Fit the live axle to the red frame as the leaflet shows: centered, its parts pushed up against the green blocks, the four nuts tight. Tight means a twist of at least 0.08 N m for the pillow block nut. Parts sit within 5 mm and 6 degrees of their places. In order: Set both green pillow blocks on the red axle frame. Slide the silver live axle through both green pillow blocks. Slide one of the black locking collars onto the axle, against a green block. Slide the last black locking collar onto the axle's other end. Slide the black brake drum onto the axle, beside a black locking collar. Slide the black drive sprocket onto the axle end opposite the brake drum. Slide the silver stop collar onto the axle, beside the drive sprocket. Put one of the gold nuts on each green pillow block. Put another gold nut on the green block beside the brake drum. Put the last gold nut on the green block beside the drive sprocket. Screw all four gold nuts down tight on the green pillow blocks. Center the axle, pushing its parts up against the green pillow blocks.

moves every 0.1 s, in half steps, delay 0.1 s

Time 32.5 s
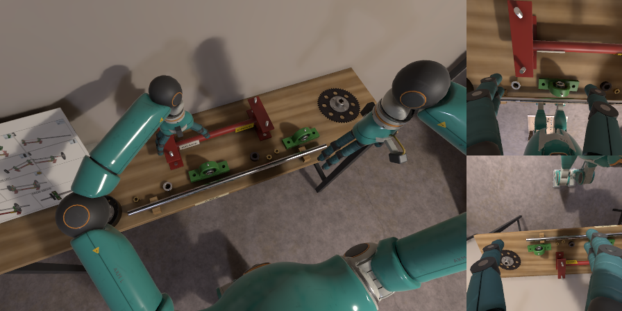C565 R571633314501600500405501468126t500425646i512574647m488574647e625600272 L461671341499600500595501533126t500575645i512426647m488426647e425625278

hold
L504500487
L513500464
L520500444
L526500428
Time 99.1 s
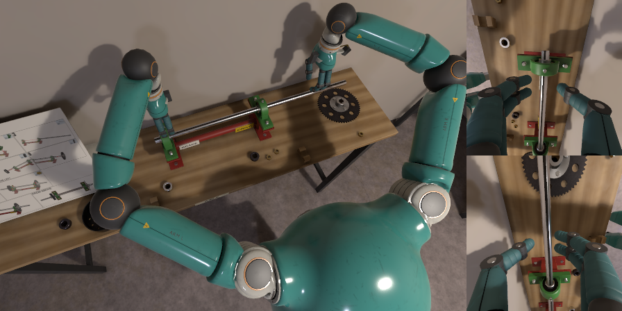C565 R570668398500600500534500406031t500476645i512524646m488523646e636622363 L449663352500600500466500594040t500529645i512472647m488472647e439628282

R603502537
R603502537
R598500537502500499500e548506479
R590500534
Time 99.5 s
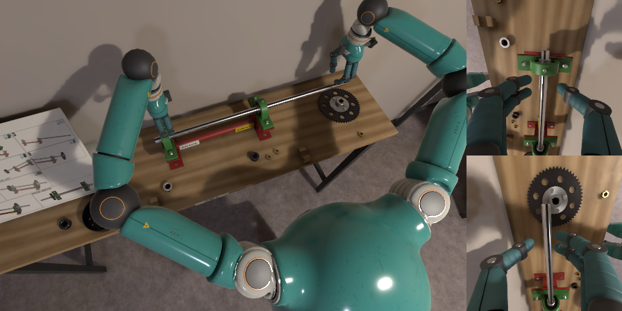C565 R592668406500600500534500406031t500476645i512524646m488523646e649625360 L449663352500600500466500594040t500529645i512472647m488472647e439628282

R573498527
R550500519
R528500510
hold
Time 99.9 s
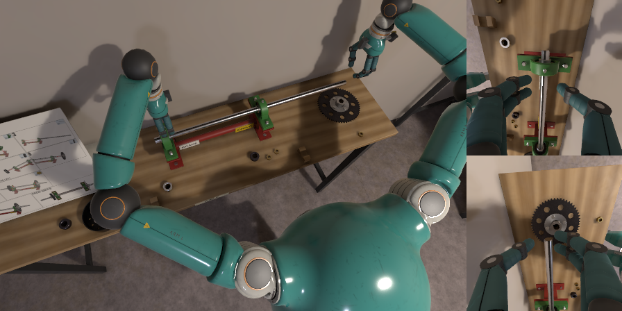C565 R608668412500600500534500406031t500476645i512524646m488523646e656627357 L449663352500600500466500594040t500529645i512472647m488472647e439628282

hold
hold
hold
hold
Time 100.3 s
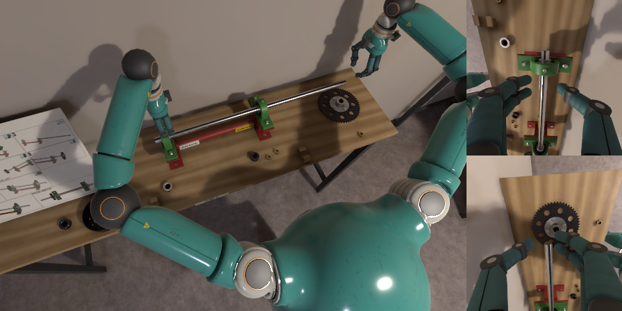C565 R609668412500600500534500406031t500476645i512524646m488523646e656627356 L449663352500600500466500594040t500529645i512472647m488472647e439628282

hold
hold
R501500502
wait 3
R497524506
R494546514
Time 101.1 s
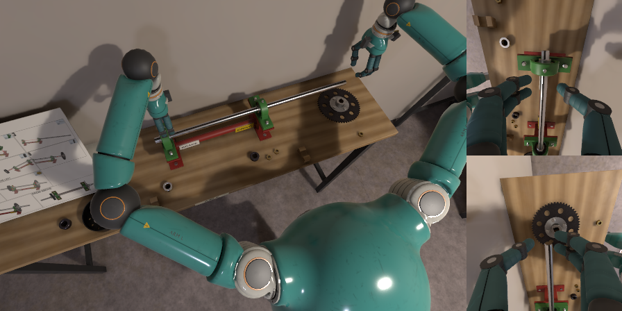C565 R609668413500600500534500406031t500476645i512524646m488523646e656627357 L449663352500600500466500594040t500529645i512472647m488472647e439628282

R493556517
R491548514
R481534503
R469518493
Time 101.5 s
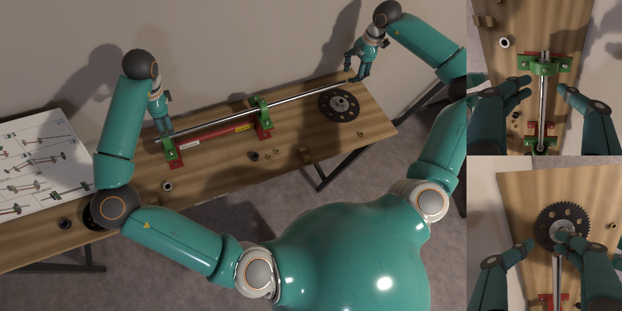C565 R607679416500600500534500406031t500476645i512524646m488523646e655630359 L449663352500600500466500594040t500529645i512472647m488472647e439628282

R459506486
R450500481
R441498479m500501501e475488508
R440498480
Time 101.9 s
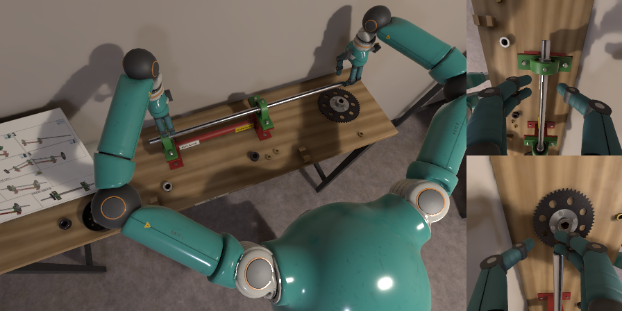C565 R599680413500600500535500406031t500476645i512524646m488523646e653631360 L449663353500600500466500594040t500529645i512472647m488472647e440628282

R448498482m500501501
R455500483
R472498490
R484498495
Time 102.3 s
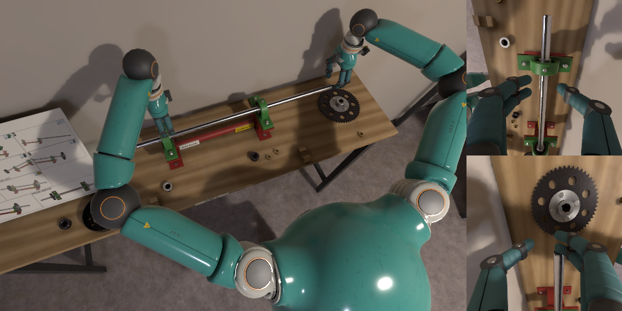C565 R590680410501600500535500406031t500476645i512524646m488524647e648629362 L449663352500600500466500594040t500529645i512472647m488472647e440628282

hold
hold
hold
hold
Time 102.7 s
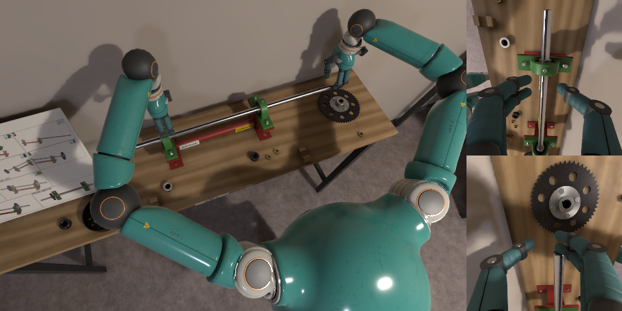C565 R589680409500600500535500406031t500476645i512524646m488524647e647629362 L449663352500600500466500594040t500529645i512472647m488472647e439628282

R510486502t500495500i500504500m500505499
R520468503t500493500i500507500m500508499
R520448499i500506500
R511438492m500503500
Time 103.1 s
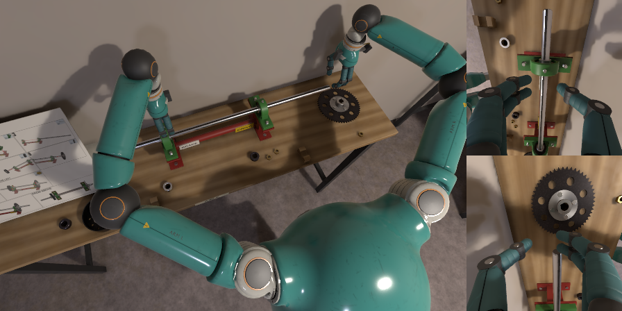C565 R592676410500600500534500406041t500471645i512528646m488529646e648628361 L449663352500600500466500594040t500529645i512472647m488472647e439628282

R504446491
R501460493
R503480496
hold
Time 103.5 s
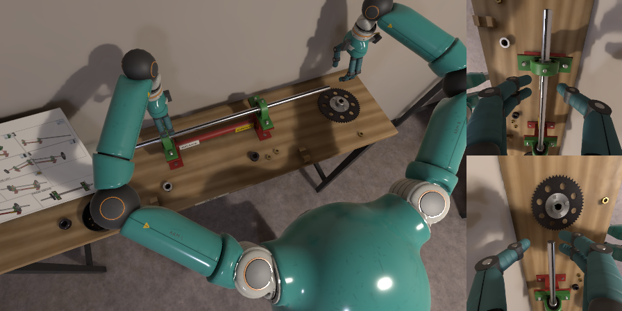C565 R593665408500600500534500406045t500469645i512530646m488531646e648625360 L449663352500600500466500594040t500529645i512472647m488472647e439628282

hold
hold
R482504487503480496500t500499500
R465506471504456495500e491490500
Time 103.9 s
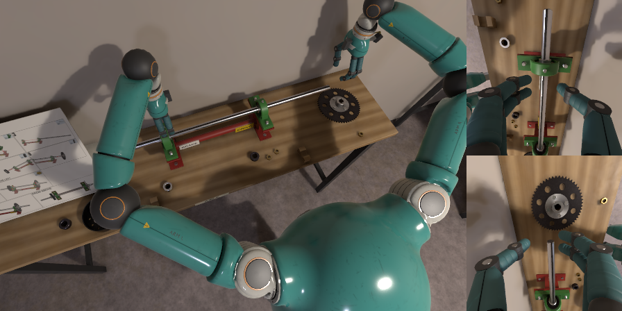C565 R593665408500600500535500406045t500469645i512530646m488531646e648625360 L449663352500600500466500594040t500529645i512472647m488472647e439628282

R452508460505440493500
R448508457507436492500
R446512456506432490500
R445510454503432489500
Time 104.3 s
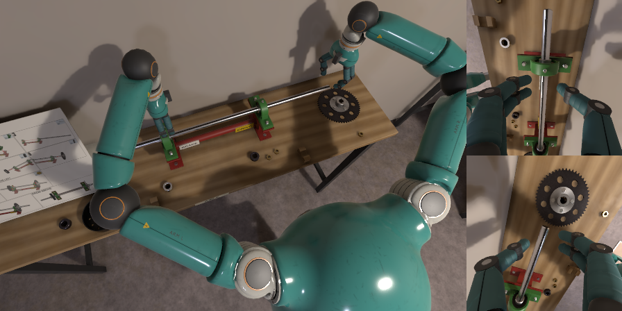C565 R581667398506600507577500436046t500468645i512530646m488531646e644623361 L449663352500600500466500594040t500529645i512472647m488472647e439628282

R445510454502432487500
R446510456502432487500e463490506
R447510455501434488500
R447508455500434487500
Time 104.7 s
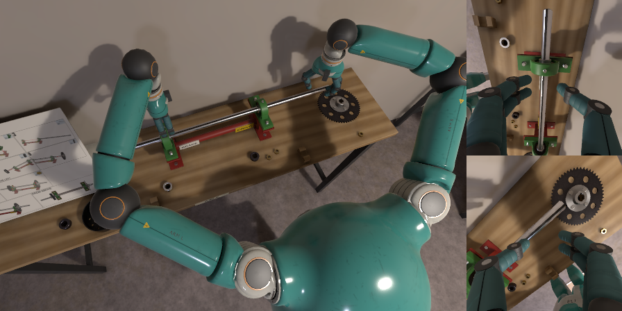C565 R571669390510599512596493475046t500468645i512530646m488531646e638622362 L449664352500600500466500594040t500529645i512472647m488472647e439628282

R446510456499432485500
R446510456501434484500
R446510456499434485500
R446510454498434483500e442492501
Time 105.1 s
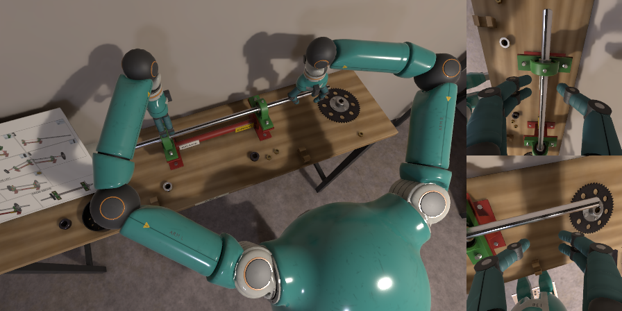C565 R558671379515597518593480529046t500468645i512530646m488531646e625621364 L449663352500600500466500594040t500529645i512472647m488472647e439628282

R447512455497434481500e438492498
R446510456496434479500
R446510456494436480500
R447510455493436479500
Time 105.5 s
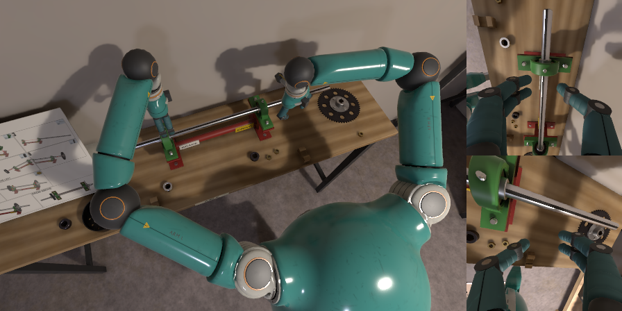C565 R549673371520595523569470566046t500468645i512530646m488531646e614620364 L449663352500600500466500594040t500529645i512472647m488472647e439628282

R448512457494436476500
R451512458494436476500e431498484
R452514460492436477500e437484474
R453514461492436475500e438486472
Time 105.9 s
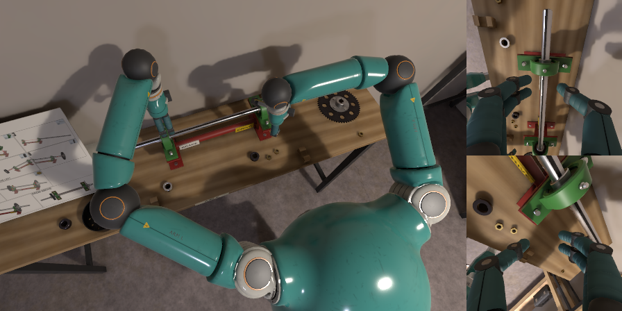C565 R538676362524593529525465590046t500468645i512530646m488531646e599621362 L449663352500600500466500594040t500529645i512472647m488472647e439628282

R452516460489438474500e435502475
R451520458489440474500
R448524457489440474500
R448526457490440472500e429504458
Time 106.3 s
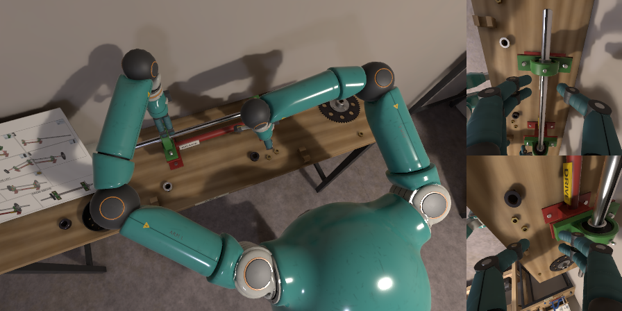C565 R527680353529590534476472593046t500468645i512530646m488531646e585620356 L449663352500600500466500594040t500529645i512472647m488472647e439628282

R453526461491446473500e437502456
R464522469492456480500e451506467
R480514483494476488500e475512486
R494504497498492496500e491504496
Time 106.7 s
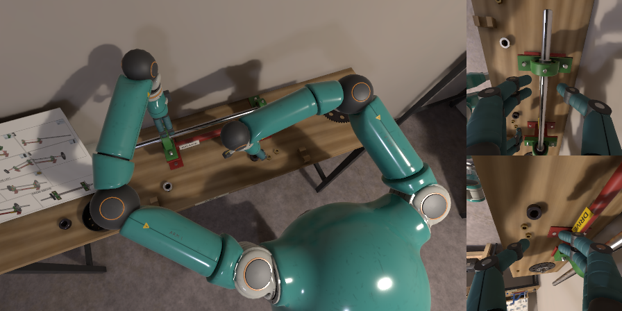C565 R519685346532587539441486580046t500468645i512530646m488531646e571622348 L448663352500600500466500594040t500529645i512472647m488472647e439628282

hold
hold
hold
R505522497
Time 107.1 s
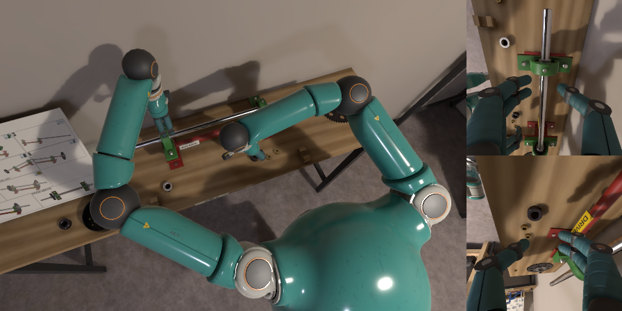C565 R518685346532586539440487579046t500468645i512530646m488531646e570623348 L449663352500600500466500594040t500529645i512472647m488472647e439628282

R512546494
R512558494
R511558494
R505550497
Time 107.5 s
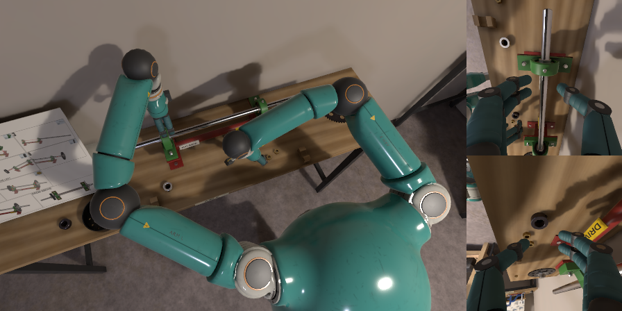C565 R520694345532586539440487579046t500468645i512530646m488531646e570626350 L449663352500600500466500594040t500529645i512472647m488472647e439628282

R502542499
R500532500
R500524500
R500512500
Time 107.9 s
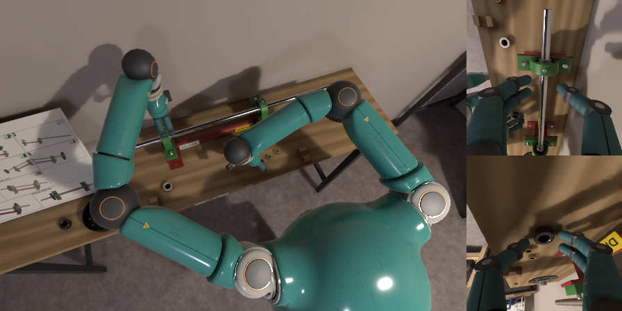C565 R521702345532586539440487579045t500468645i512530646m488531646e569631351 L449663352500600500466500594040t500529645i512472647m488472647e439628282

R500510500t500500501
Rt500499501
Rt500498502
hold
R498504501
R496502500t500502501i500496500m500496500
R496502500t500511500i500488500m500488500
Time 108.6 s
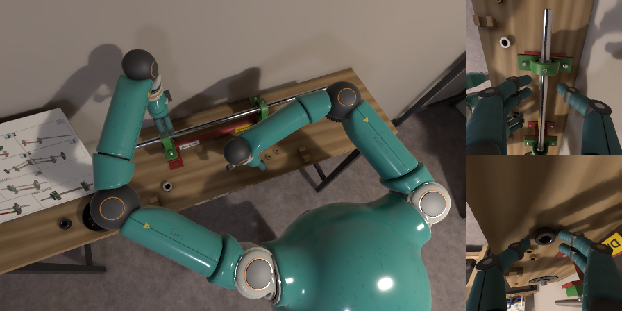C565 R521702344533587538440488579044t500469645i512530646m488531646e569632351 L449663352500600500466500594040t500529645i512472647m488472647e439628282

Rt500512500
Rt500513500i500488500m500488500
Rt500502499i500499499m500499499
Rt500505498i500496498m500499499
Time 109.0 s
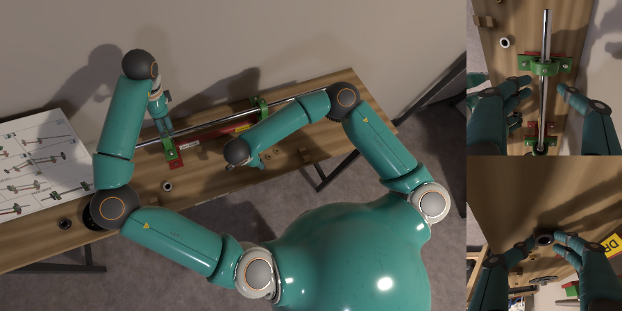C565 R521702344532587538440487579027t500477646i512522647m488520646e568632351 L449663352500600500466500594040t500529645i512472647m488472647e439628282

Rt500508496i500492497m500498498
hold
Rt500509497i500490497m500496499
Rt500505499i500492498m500499500
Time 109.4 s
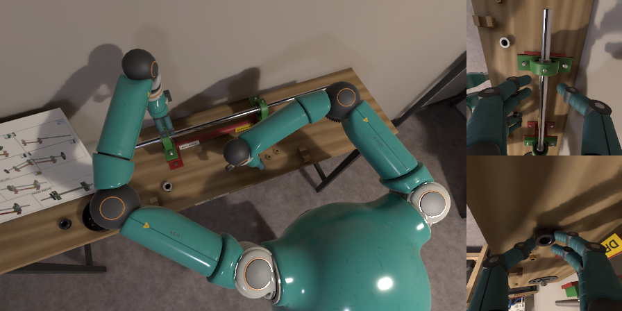C565 R520703344532587539440487579024t500479645i512523647m488517645e568632351 L449663352500600500466500594040t500529645i512472647m488472647e439628282

Rt500504499i500493498m500501501
Rt500502500i500494499m500503501
R500500500
R500498500
R500482500t500503499
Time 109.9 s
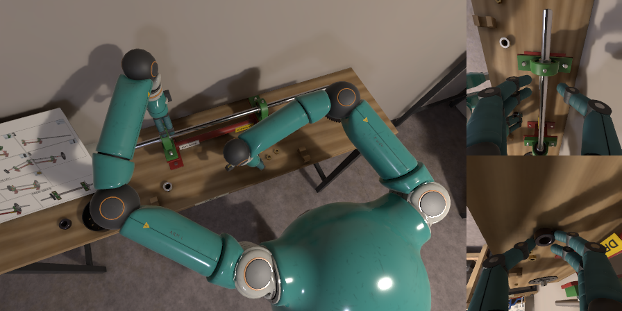C565 R520703345532587539440487579025t500478645i512523647m488518645e568632351 L449663352500600500466500594040t500529645i512472647m488472647e439628282

R500464500
R500452500
R500446500t500504499
R500436500t500505498i500493498m500499500e509462486
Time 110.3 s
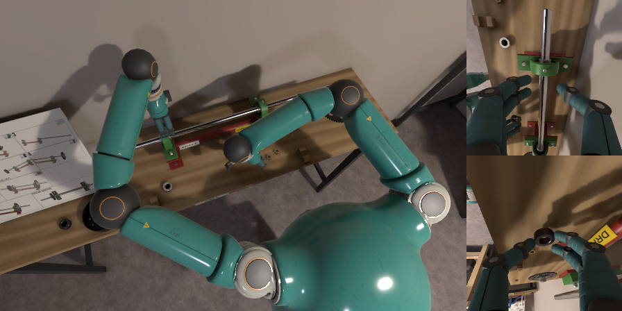C565 R521695344532587539440487579026t500478645i512523647m488518645e570627350 L449663352500600500466500594040t500529645i512472647m488472647e439628282

R500432500t500506498m500498500
R500440500t500507498i500492498
R500458500t500508498i500491497m500497499
R500478500t500509498i500490497m500497499
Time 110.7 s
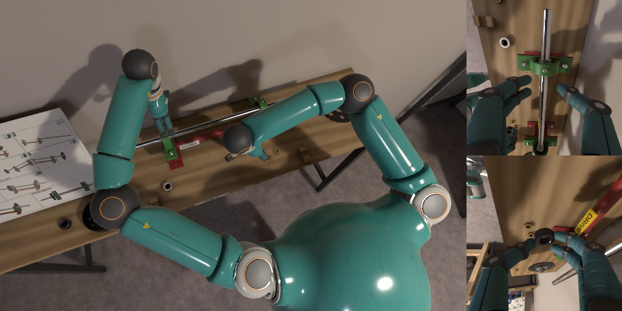C565 R521683344532587539440487579025t500478645i512523647m488517645e572621348 L449663352500600500466500594040t500529645i512472647m488472647e439628282

R500492500
Ri500488497m500498500
hold
hold
B500497500
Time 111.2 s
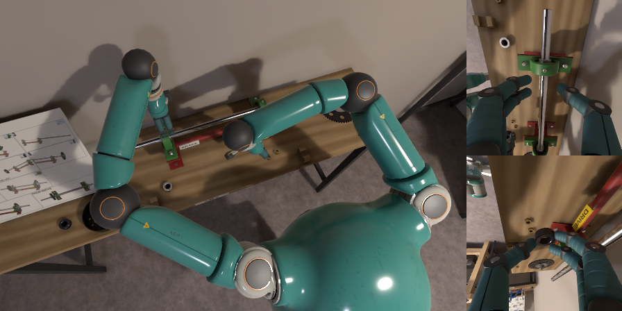C565 R521680344532587539440487579022t500479645i512523647m488514645e572620347 L449663352500600500466500594040t500529645i512472647m488472647e439628282

B500492500
B500486500
B501480500
B501475500
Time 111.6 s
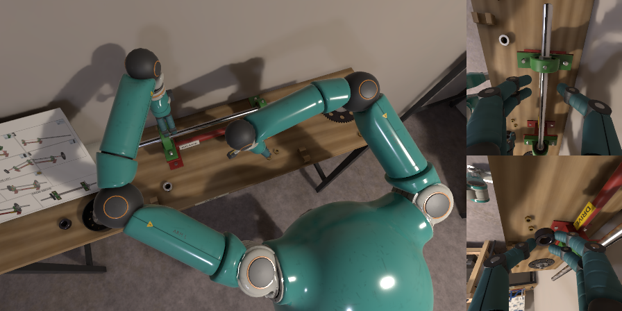C565 R523680345532586539440487579022t500479645i512523647m488514645e575620348 L451663353500600500466500594040t500529645i512472647m488472647e442628283

B501471500
Rt500505498i500490497m500502500 B501467500
Rt500502500i500492498m500503501 B501465500
B501464500
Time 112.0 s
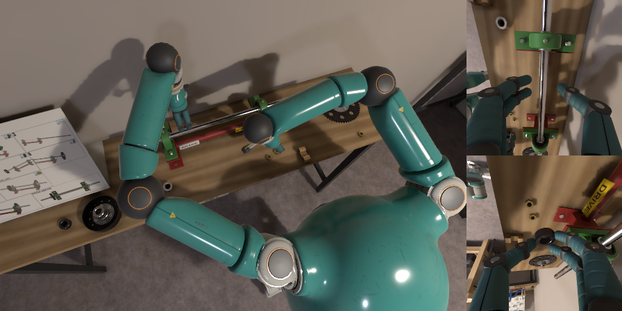C565 R534680350532586539440487579022t500479645i512523647m488514645e586620353 L462663358500600500466500594040t500529645i512472647m488472647e454628288

Rt500503499 B501464500
B501465500
B501467500
B501469500
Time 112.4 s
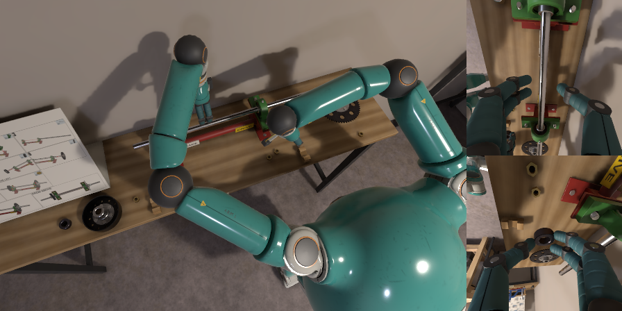C565 R549680356532586539440487579025t500478646i512522647m488517646e601620359 L477663364500600500466500594040t500529645i512472647m488472647e468628293

B501473500
B501477500
B501482500
B500488500
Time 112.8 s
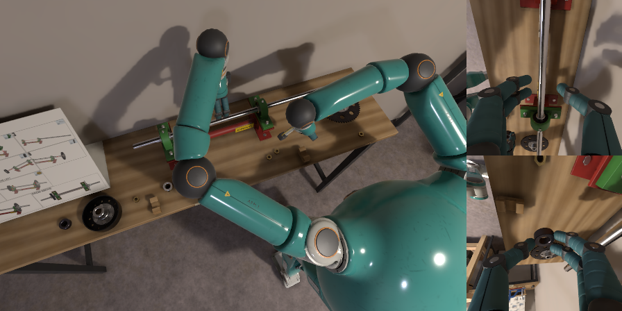C565 R560680360532587539440487579025t500478646i512522647m488517646e612620363 L488663368500600500466500594040t500529645i512472647m488472647e479628298

B500494500
hold
hold
hold
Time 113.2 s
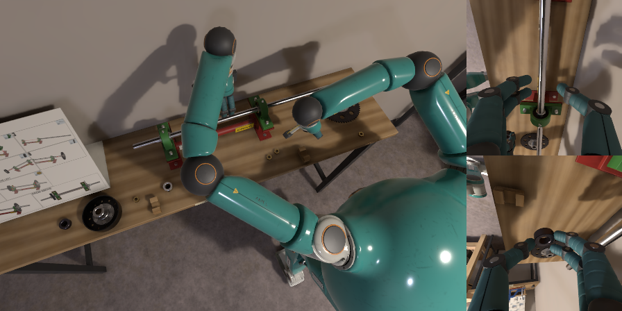C565 R564680361532587539440487579025t500478646i512522647m488517646e615620364 L492663369500600500466500594040t500529645i512472647m488472647e482628299

hold
R503496501 L505500502t500501500i500499500m500499500
R515480508498498510500 L522498507t500508500i500492500m500492500
R531462516495496521500 L546494514
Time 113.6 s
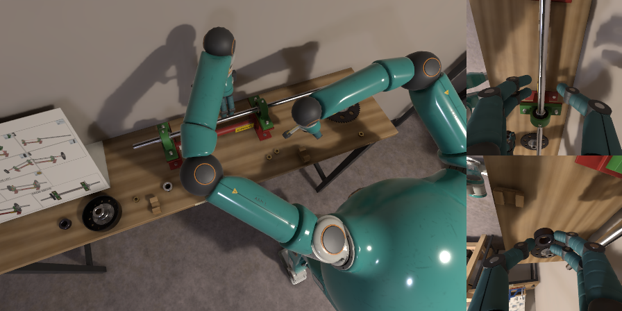C565 R564680361531587539440487579025t500478646i512522647m488517646e617619366 L492663370500600500466500594041t500529645i512472647m488472647e483628300

R547442525493496531500 L576488524
R559430530493496535500 L593486531
R561426531493494538500t500505499 L601486533
R560426532492494536500t500506498i500492497m500500499 L601488533
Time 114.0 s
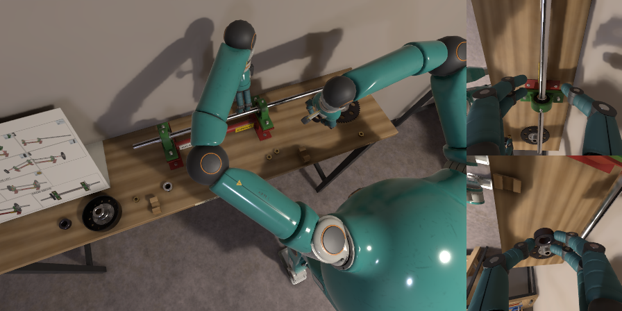C565 R572669366513593536441478578025t500478646i512522647m488517646e635614372 L506661374500600500466500594055t500536645i512465647m488465647e486626306

R560426532492494536500t500507498i500491497m500499499e635496517 L597488530e546480548
R560428532493494538500t500508497i500490497m500498499e634504507 L587488529e545480542
R560434532493494538500t500509497e630514502 L568490523
R556442534493494538500t500510497i500489497m500497500 L546494514
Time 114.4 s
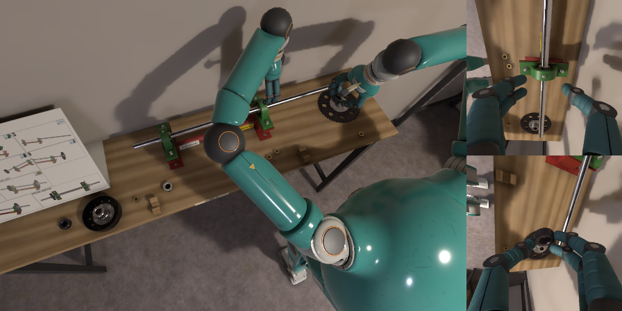C565 R584653373485594530445467576024t500478646i512522647m488516645e664613377 L526659381500600500466500594055t500537645i512465647m488464647e496622316

R548458536494494537500t500509497 L520498508
R540478538494494537500 L505500502
R535496541494494537500i500488496
R529512543494494539500
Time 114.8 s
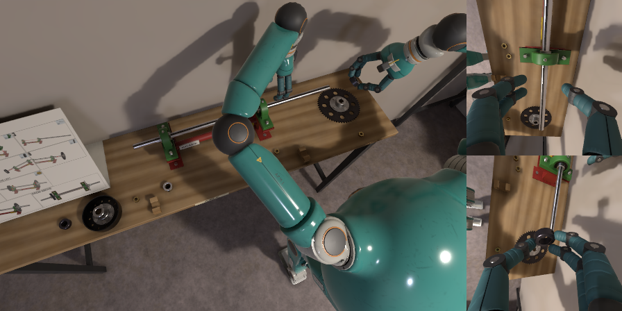C565 R594644380458587524452456576022t500479645i512523647m488514645e689620376 L532658383500600500466500594055t500537645i512465647m488464647e499621320

R520532543494494539500t500505499i500490497m500502500
R514550544494496537500t500502500i500492498m500504501
R509566547494496537500
R504578550495494539500t500504499
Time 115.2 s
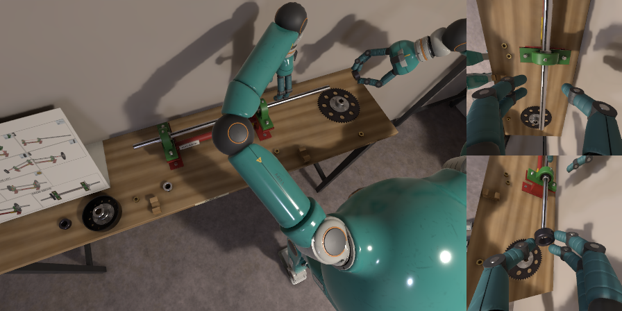C565 R598650389434573517462448577023t500478646i512523647m488515645e707633371 L532658383500600500466500594055t500537645i512465647m488464647e499621320

R501586549495494539500i500493498
R500584547497496538500e531536482
R502564538497498529500
R500544527499498519500
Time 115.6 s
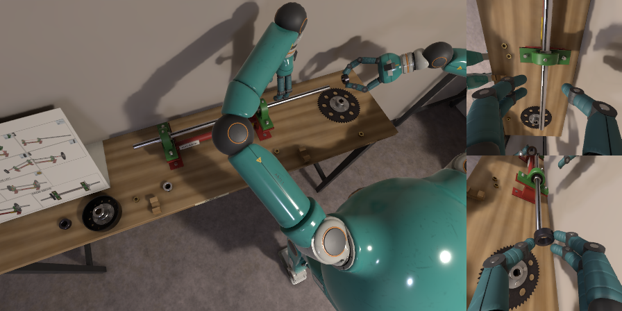C565 R597669400414550510475442578025t500477646i512522647m488517646e718644365 L532658383500600500466500594055t500537645i512465647m488464647e499621320

R499534521498498514500
R499534519500498513500
R499532516500498513500e504548507
R498532514499498512500e503574510 Le499500498
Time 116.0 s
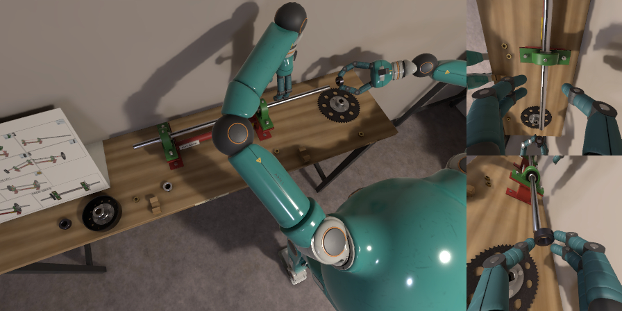C565 R597676403409541508480441578025t500477646i512522647m488517646e718648366 L532658383500600500466500594055t500537645i512465647m488464647e499621320

R498532514498498513500e502592508 Le499500498
R501526515498500513500e501584502
Re498546501
R501502502
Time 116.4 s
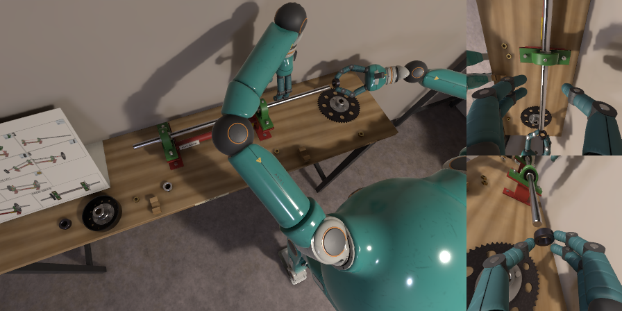C565 R597682407406532506485440579025t500477646i512522647m488517646e719665367 L532658383500600500466500594055t500537645i512465647m488464647e499621320

Rt500506498
Rt500507498i500492498m500499500
Rt500508497i500491497m500498499
Rt500508497i500490497m500497499
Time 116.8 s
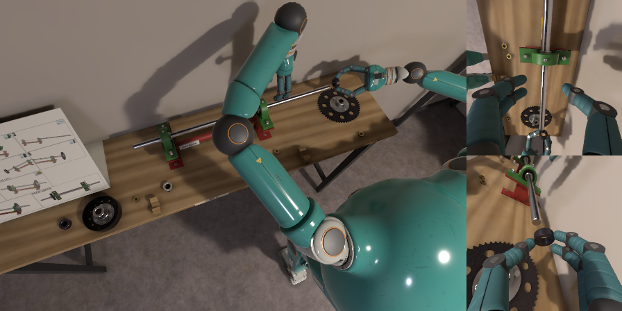C565 R597682407405531507486440579025t500478646i512522647m488517646e719666367 L532658383500600500466500594055t500537645i512465647m488464647e499621320

Rt500509497i500489497
Rt500509497i500488496m500498499
R500500496
R498502488
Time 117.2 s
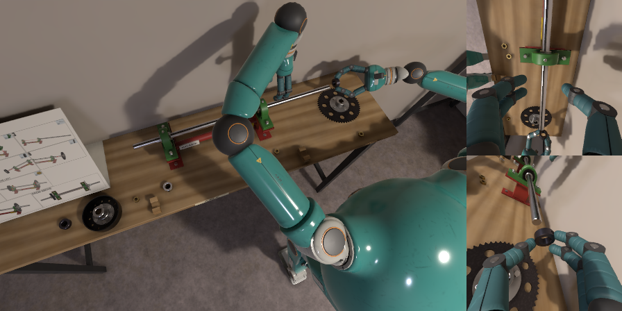C565 R597682407405531507486440579023t500479645i512522647m488515645e719666367 L532658383500600500466500594055t500537645i512465647m488464647e499621320

R495502482499498503500e503508496
Re503514496
R500502496500500500500
R500502500
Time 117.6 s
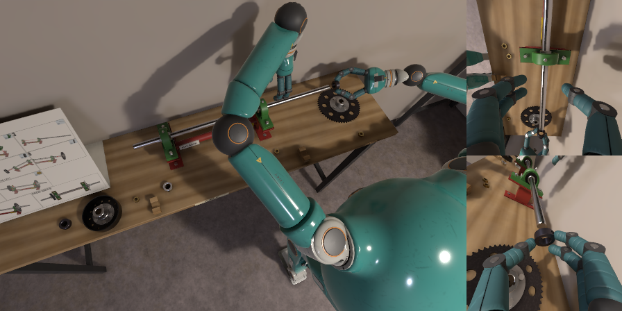C565 R596682404405530506486440579022t500479645i512522647m488514644e719667367 L532658383500600500466500594055t500537645i512465647m488464647e499621320

hold
hold
hold
R489500497499502503500e494508505 L476504492t500494500i500507500m500507500
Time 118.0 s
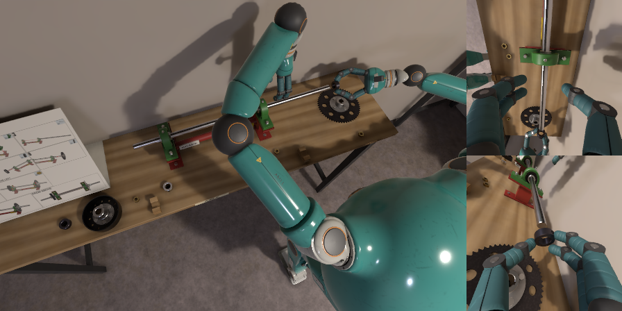C565 R596682404405531506486440579022t500479645i512522647m488514644e719667367 L532658383500600500466500594055t500537645i512465647m488464647e499621320

R476500492498502505500e489518510 L450510483t500488500i500512500m500512500
R475498491e489518510 L424516475i500512500m500512500
R484496495e490510507 L412522469t500497499i500503499m500503499
R488500495t500507498i500489497m500501501e491514505 L414540468t500487496i500510497m500511497
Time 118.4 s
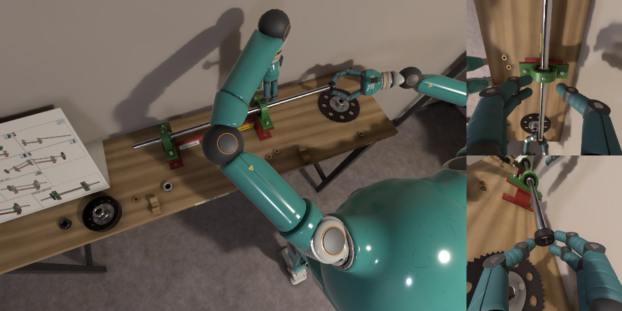C565 R592682403404529507488440579022t500479645i512522647m488514644e717670369 L518661378500600500466500594034t500526645i512475647m488475647e491624312

R487500496t500504499i500492497m500503501e492508506 L425554474t500497499i500503499m500503499
R484502495t500503499i500493498m500504501e491502509 L456566485t500486496i500512497m500512497
R483500493e491498509 L484568495t500503503i500499502m500499502
R480498492e489498510 L500558500t500495500i500503500m500504500
